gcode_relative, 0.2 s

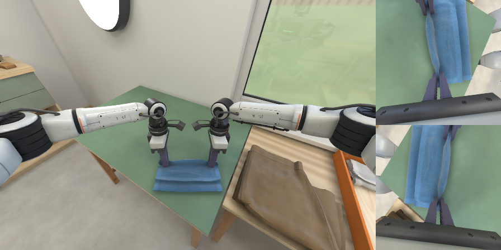R 484 -100 22, -15 5 -99, 99 0 -15, 9. L 485 96 21, -15 -5 -99, -99 1 15, 8. Base. Head 0 41. Camera 153 0 529, 75 0 -66, 0 -100 0

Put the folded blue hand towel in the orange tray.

T1 G91 G1 X-2.4 Y0.3 Z0.7 A0.0 B0.0 C0.0 S4.0
T2 G91 G1 X-2.1 Y0.0 Z0.8 A0.0 B0.0 C0.0 S6.7
